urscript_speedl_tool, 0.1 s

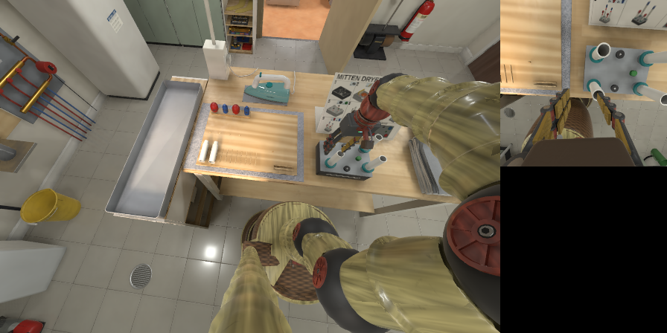R 338 577 319, 1 100 1, 100 -1 -2, 58. Base. Camera 797, 0 92 39, 100 0 0

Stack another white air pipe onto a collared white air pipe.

speedl(in_tool([0.021, -0.242, 0.029, -0.05, 0.07, 0.05]), a=5)
rq_move(182)
set_base([0.000, 0.000, 0.00])
